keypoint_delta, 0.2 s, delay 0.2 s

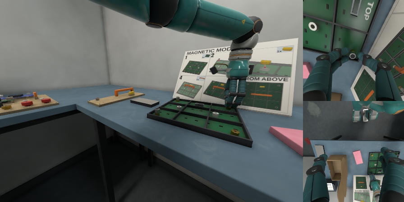R 232 -144 -9, 0 100 0, -84 0 54, 126, tips 0 -75 146, 12 74 147, -12 74 147. L 296 107 368, 0 100 1, 35 -1 94, 20, tips 0 19 145, 12 -18 147, -12 -18 146. Base. Head 33 16. Camera 941, 0 27 96, 100 0 0

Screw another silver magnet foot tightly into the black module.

R500500500 L498499500462500501537500500t500499500i500500500m500499500 B500500500 E499500
